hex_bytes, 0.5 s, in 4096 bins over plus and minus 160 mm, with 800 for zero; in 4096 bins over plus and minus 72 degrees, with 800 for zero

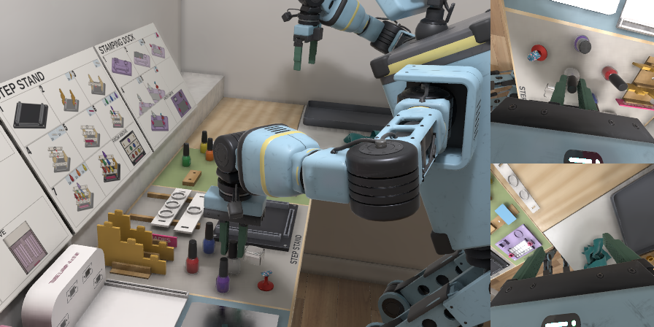R 206 358 1663, 1 100 0, 47 0 88, 110. L 4 567 896, 0 100 1, -97 -1 23, 22. Base. Camera 622, 2 39 92, 100 -5 0

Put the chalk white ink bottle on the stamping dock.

8008008008008008000007FE8007B4800800800E74800800800
